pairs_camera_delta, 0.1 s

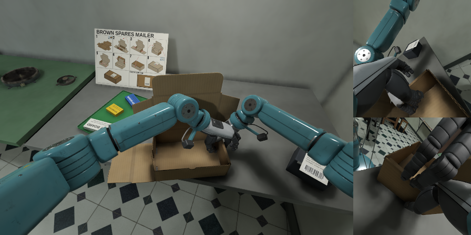R 162 124 672, 6 71 70, -100 9 0, 9, tips 15 34 124, 21 57 124, 4 59 124. L 147 104 574, 14 70 70, -99 15 5, 59, tips 15 -15 125, 20 -89 126, 4 -88 126. Base. Head 0 45. Camera 1378, 0 -71 -70

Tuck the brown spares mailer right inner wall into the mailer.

R: position x=+1 y=-6 z=-6 grip=+7 thumb thumb_x=+0 thumb_y=-3 thumb_z=+0 index index_x=+0 index_y=+6 index_z=+1 middle middle_x=+0 middle_y=+4 middle_z=+0 | L: position x=-19 y=-16 z=-16 rotation rx=+0.0 ry=-2.5 rz=-1.8 grip=+27 thumb thumb_x=+0 thumb_y=+18 thumb_z=+0 index index_x=+1 index_y=-9 index_z=+0 middle middle_x=+0 middle_y=-13 middle_z=-1 | base forward=+0 left=+0 turn_left=+0.0 | head pan=+0.1 tilt=+0.0
